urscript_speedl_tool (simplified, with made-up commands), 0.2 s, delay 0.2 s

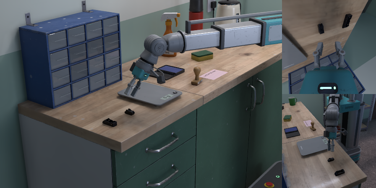R -53 623 1586, -48 86 -19, -50 -44 -75, 32. Camera 705, -1 37 93, 100 2 0

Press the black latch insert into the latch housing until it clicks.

speedl(in_tool([0.000, 0.000, 0.000, 0.00, 0.00, 0.00]), a=5)
rq_move(139)
